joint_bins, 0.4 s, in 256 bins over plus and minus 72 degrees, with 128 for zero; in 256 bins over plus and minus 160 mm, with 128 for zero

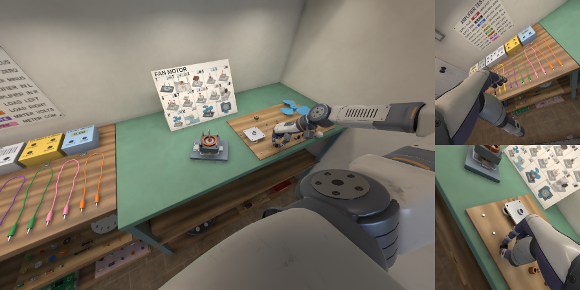R joints 56 113 -88 105 132 -31 -56, 336 -561 25, 0 0 -100, 94 34 0, 1, tips 15 34 124, 17 56 125, 6 44 67, -10 40 60, -21 40 54. L joints 89 97 -51 126 94 -89 31, 380 400 304, 0 0 -100, -100 0 0, 96, tips 15 12 123, 21 -106 124, 4 -106 125, -13 -107 122, -28 -104 102. Torso joints 618. Base. Camera 115 -47 530, 55 -40 -73, -59 -81 0

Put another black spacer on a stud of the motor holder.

127 130 133 130 127 125 131 0 128 128 128 128 128 128 128 128 126 128 129 126 128 129 126 128 128 128 128 128 128 128 255 128 128 128 128 128 128 128 128 128 128 128 128 128 128 128 128 128 128 128
